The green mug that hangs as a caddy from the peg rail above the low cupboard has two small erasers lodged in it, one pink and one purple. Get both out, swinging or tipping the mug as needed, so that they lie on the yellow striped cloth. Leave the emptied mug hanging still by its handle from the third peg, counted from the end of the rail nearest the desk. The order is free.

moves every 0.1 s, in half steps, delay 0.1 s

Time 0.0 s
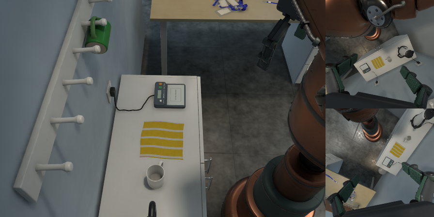C554 R559609475500600500426500432138e644566490 L566617379500600500427500432138e566572294

hold
L495504507504500501500e486508502
L483510520508498501500e463518504
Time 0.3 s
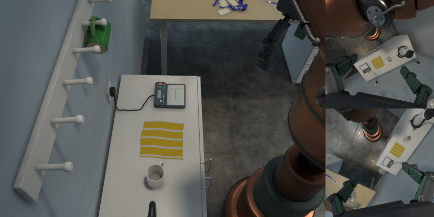C554 R559609475500600500426500432138e644566490 L566617379500600500427500432138e566572294

L463522541516494500500e446530506
R500500500 L441534564524490502500
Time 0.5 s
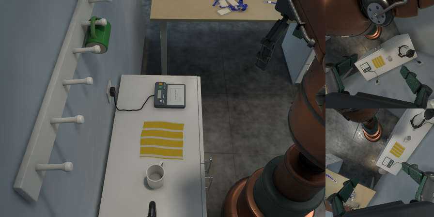C554 R559609475500600500426500432138e644566490 L564618381500600502427501432138e564573294

L422544583534488501500
L410550595540486504500
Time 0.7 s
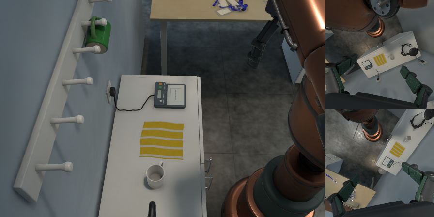C554 R559610475500600500426500432138e644566490 L560621386500600508429506430138e560575295

L403554600544486505500e431562499
L401556602546486505500e436564498
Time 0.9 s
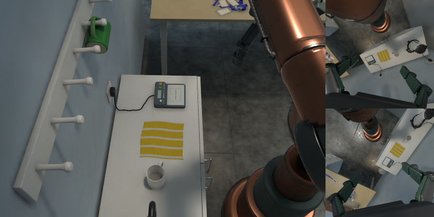C554 R559610475500600500426500432138e644566490 L552625393499598519432513428138e555579296

L399558604548486505500e438570496
L397556603550484506496e438576496
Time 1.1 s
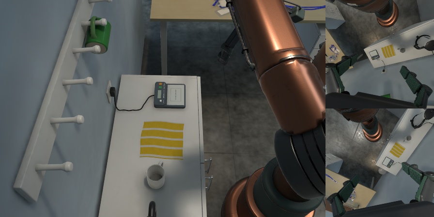C554 R559609475500600500426500432138e644566490 L545630401497595530435521427138e550583296

L397556601550484506500e457560493
L397556599552484506486e479538493
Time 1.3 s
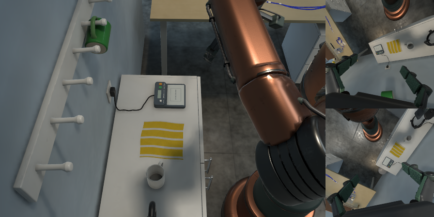C554 R559609475500600500426500432138e644566490 L536634409495590542438530428136e545589296

L400554594552484506500
L402552586554484506480
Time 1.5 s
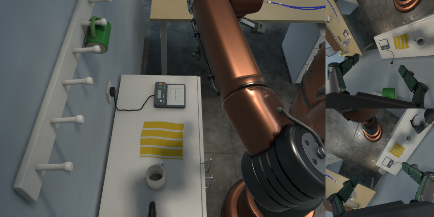C554 R558610475500600500426500432138e644566490 L528639417492584554440539430126e541593295

L405548576554484506500
L406550568554484506481
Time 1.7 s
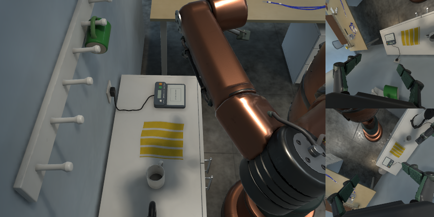C554 R559609475500600500426500432138e644566490 L521643424489576565443548434117e541595295

L409548563554484506500
L412548555554484506494
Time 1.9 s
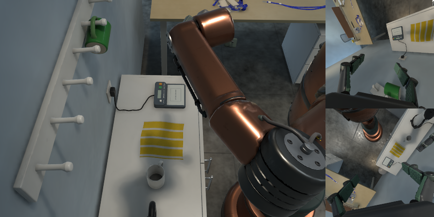C554 R559609475500600500426500432138e644566490 L514647430486566574445557439101e540596295

L426540545547484507500
L442532532540486506500
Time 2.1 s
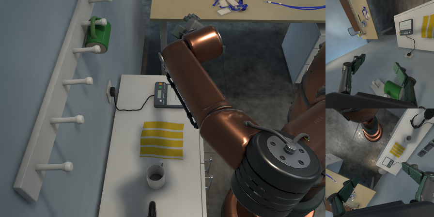C554 R559609475500600500426500432138e644566490 L507651435482554582446565446098e537599296

L458524522531488507500
L465522517526490504500
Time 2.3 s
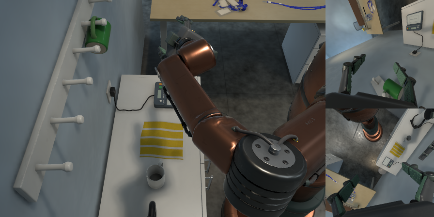C554 R558610475500600500426500432138e644566490 L502654437478545587447569451098e535603297

Re500500502 L463522516528490504500e475554504
L454528519536488506500e469580501
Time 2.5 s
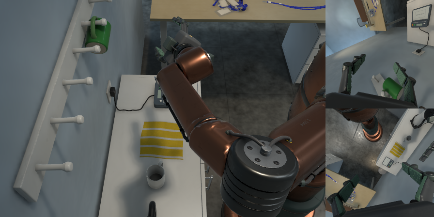C554 R559609475500600500426500432138e644566490 L499655439475538589448572454098e533606297

L444532520543486507500e465610505
L440536519547482507500e464630509
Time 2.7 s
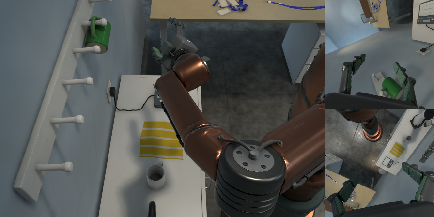C554 R559609475500600500426500432138e644566490 L496658441472530591448575460098e531611298

L441536517549480508500
L447536516549480508500
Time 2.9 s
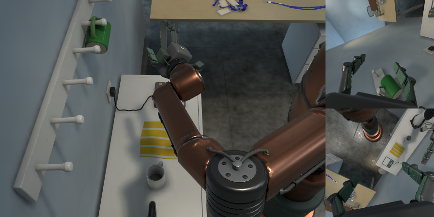C554 R559609475500600500426500432138e644566490 L491660442467517593449579468098e528621298

L451536515547478507500
L455534515547476507500
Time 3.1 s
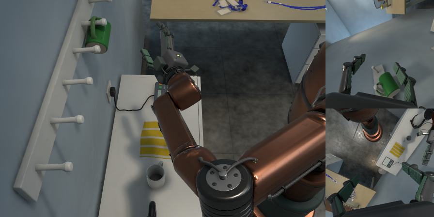C554 R559609475500600500426500432138e644566490 L486663443462503592448582476098e525632300

L457534514547476507500
L458534512547474507500
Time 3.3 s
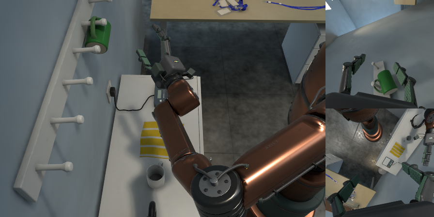C554 R559609475500600500426500432138e644566490 L482666445456491589448584483098e524644302

L462532510545474507500e515656557
L464532509545472507500e524654566
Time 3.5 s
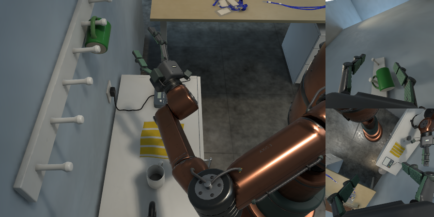C554 R559609475500600500426500432138e644566490 L479669445451479584448585491098e524656306

L467532507545472507500
L469530507543470507500
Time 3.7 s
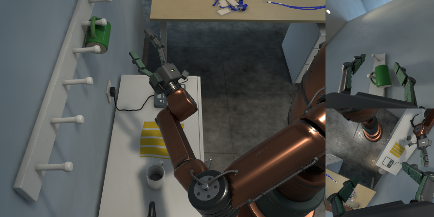C554 R559610475500600500426500432138e644566490 L476671446445468577446584497098e526669311

L472530508543470507500
L475530506544470505500
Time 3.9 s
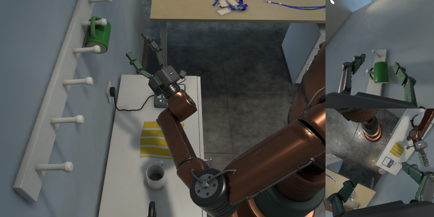C554 R559609475500600500426500432138e644566490 L473674447440458568445583503098e528679317

L477530505544468505500
L479530505542468504500
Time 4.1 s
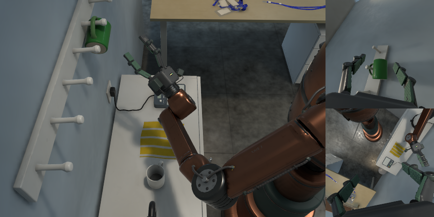C554 R559609475500600500426500432138e644566490 L471676447435449557443582508098e530688325

L481528505542466504500
L483528503540466504500
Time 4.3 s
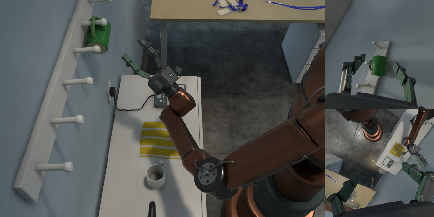C554 R559609475500600500426500432138e644566490 L469679447432442545441580513098e533696333

L486526502540466504500
L488526500540466504500
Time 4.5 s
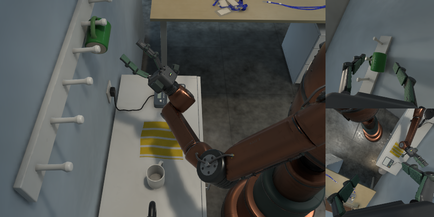C554 R559609475500600500426500432138e644566490 L467681448429437531438577516098e536701343

L488524498540466504500
L488522498540464504500
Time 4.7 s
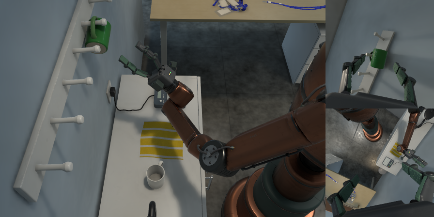C554 R559609475500600500426500432138e644566490 L466683447428433518436574518098e539705353

L478508497536468502500
L462486494530474501500
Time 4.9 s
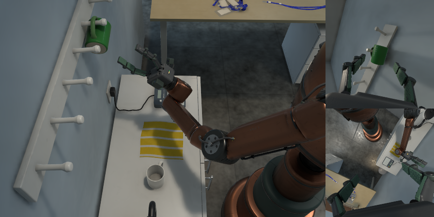C554 R559609475500600500426500432138e644566490 L465685447428431503433571520098e542706364

L445462489520482499500
L433442486512488500500
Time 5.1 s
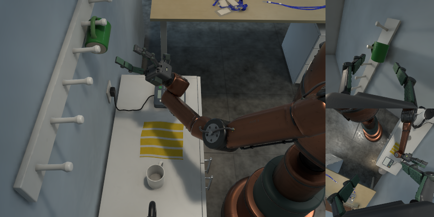C554 R559610475500600500426500432138e644566490 L462684447428431492431569521098e544705374

L433440486
L445448487
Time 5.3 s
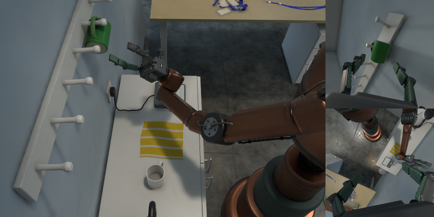C554 R559609475500600500426500432138e644566490 L457680446429431488430568521098e542702379

L462464494
L482480497
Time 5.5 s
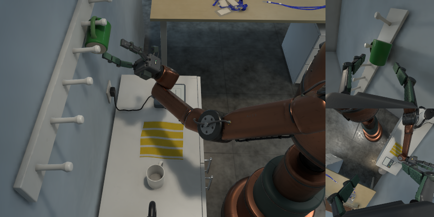C554 R559609475500600500426500432138e644566490 L452676445429431487430568521098e539700380

hold
hold
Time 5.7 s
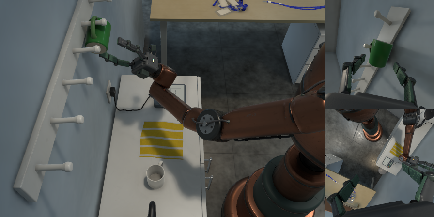C554 R559609475500600500426500432138e644566490 L451674445429431487430569521098e538698380

hold
L490486496498502500500
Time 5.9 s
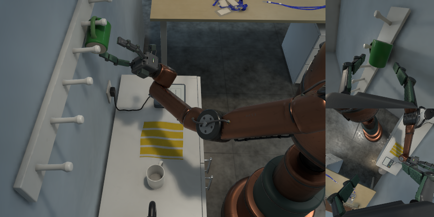C554 R559609475500600500426500432138e644566490 L451674445429431487430569521098e538698379

L481474493
L471464489496502499500
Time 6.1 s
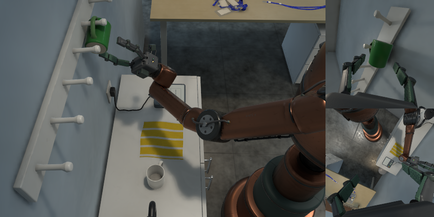C554 R559610475500600500426500432138e644566490 L450673445428431488430569521098e538698379

L467460489
L467460491
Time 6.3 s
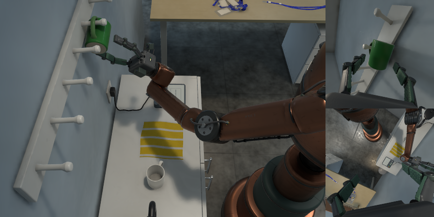C554 R559609475500600500426500432138e644566490 L448671444428431489431569520098e537698378

L467462493
L470468495
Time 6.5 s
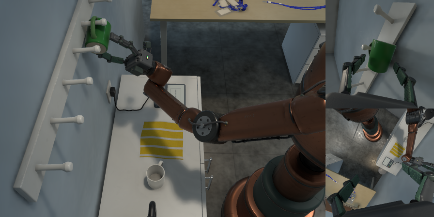C554 R559609475500600500426500432138e644566490 L445667443428431489431569520098e535696377

L474474496
L484484498
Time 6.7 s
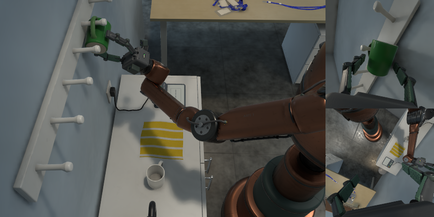C554 R559610475500600500426500432138e644566490 L442665443428431489431569520098e533695377

hold
L498496498
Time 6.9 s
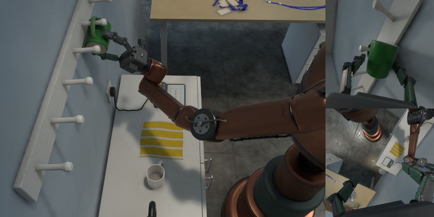C554 R559609475500600500426500432138e644566490 L441664443428431489431569520098e533694377

L500498498500500502462
hold
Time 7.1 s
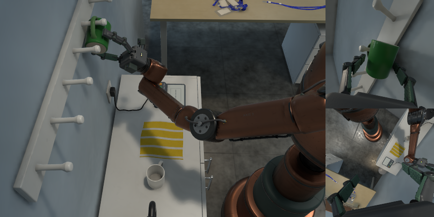C554 R559609475500600500426500432138e644566490 L441663443428431489431569520098e532693377

hold
L502498500500500500500
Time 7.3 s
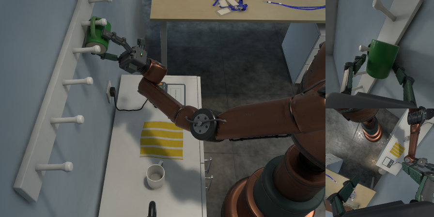C554 R559609475500600500426500432138e644566490 L441663442429431489430569520090e532693377

hold
hold
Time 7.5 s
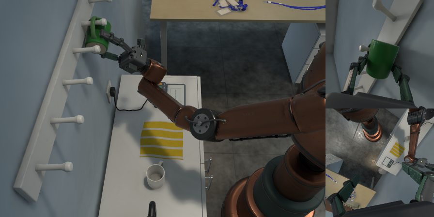C554 R559609475500600500426500432138e644566490 L441663443429431489430569520076e532693377

hold
hold
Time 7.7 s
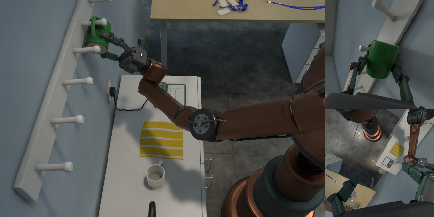C554 R559609475500600500426500432138e644566490 L441663442428431489430569520076e532693377

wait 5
L502496500
hold
hold
L506490501
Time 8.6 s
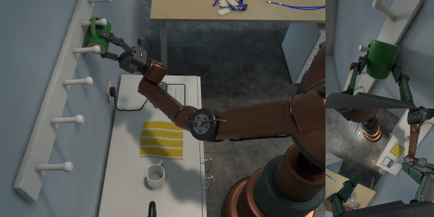C554 R559610475500600500426500432138e644566490 L441663443428431489431569520076e532693377

L512486500
L522482499
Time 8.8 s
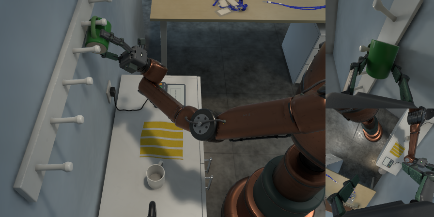C554 R559610475500600500426500432138e644566490 L441663443428431489431569520076e532693377

L531484497
L537488498
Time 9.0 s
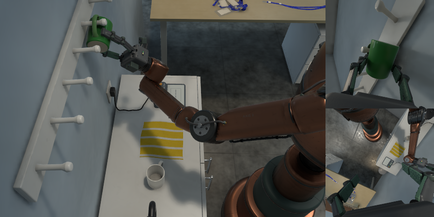C554 R559610475500600500426500432138e644566490 L443662443428431489431569520076e532694376

L541492498
L543494499
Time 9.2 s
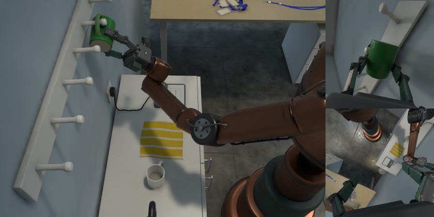C554 R559609475500600500426500432138e644566490 L445661442428431489431569520076e533695374

L545496499
L553498498
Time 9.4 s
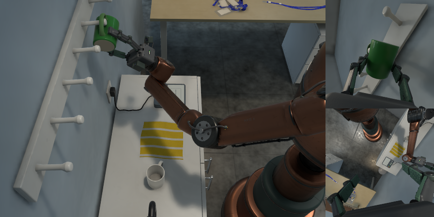C554 R559610475500600500426500432138e644566490 L449661442428431489431569520076e534696372

L561502497
L567524496
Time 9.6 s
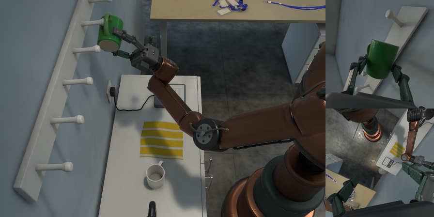C554 R559610475500600500426500432138e644566490 L453661442428431489431569520076e535698371

L571552497
L565588496498500498500
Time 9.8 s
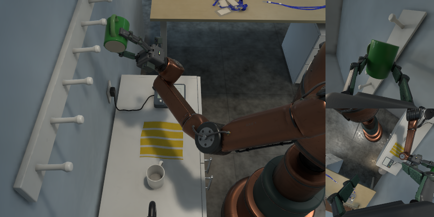C554 R559609475500600500426500432138e644566490 L458662442428431489431569520076e537700369

L559614497497502493500
L550628494493506481500
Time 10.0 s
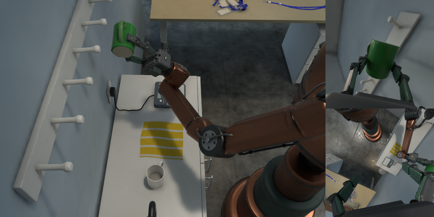C554 R559610475500600500426500432138e644566490 L463670442428432490431570520076e540704368

L544630489490510470500
L541624486488512460500
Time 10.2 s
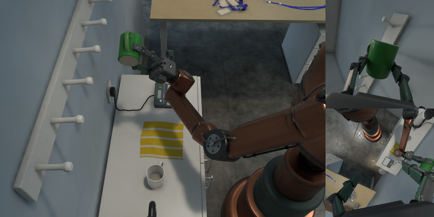C554 R558610475500600500426500432138e644566490 L467680441424435492435573519076e544707366

L537620485486514457500
L537616485487514455500
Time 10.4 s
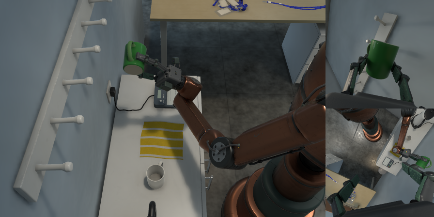C554 R559610475500600500426500432138e644566490 L470690440417444497445581519076e549712361

L534616487485514455500
L534616487485514455500e551528435
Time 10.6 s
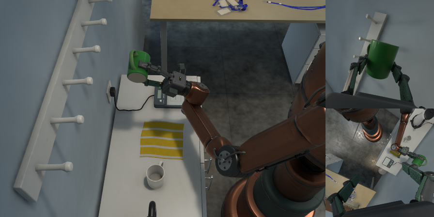C554 R559609475500600500426500432138e644566490 L473700439411455503456588517076e553715356

L534616487485514455500e548524439
L535616485485514453500e546520440
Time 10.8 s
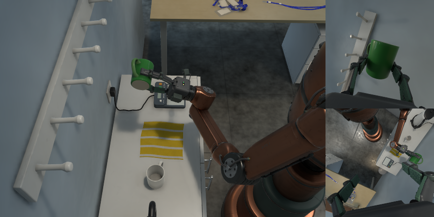C554 R559610475500600500426500432138e644566490 L476709438406467508468594515076e558718351

L535618485485514453500
L537618485485514453500
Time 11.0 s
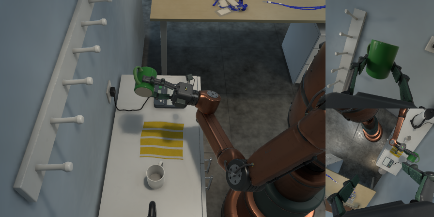C554 R559610475500600500426500432138e644566490 L478718437403480513481597512076e561720346

L537618485485514453500
L537616485485514453500
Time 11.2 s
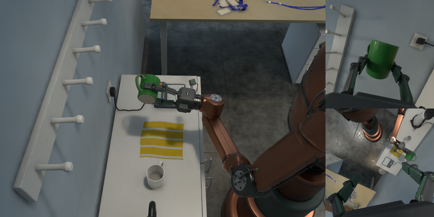C554 R559609475500600500426500432138e644566490 L481728435402493517494600508076e565721341

L537616485485514453500
L537616485485514455500
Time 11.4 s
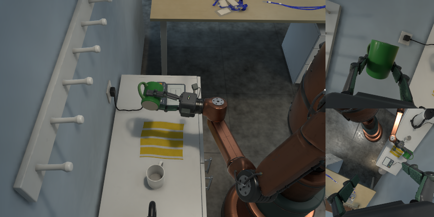C554 R559609475500600500426500432138e644566490 L484737434402507521508600504076e569722338

L537616485485514455500e492488460
L534622489482512459500e457474467
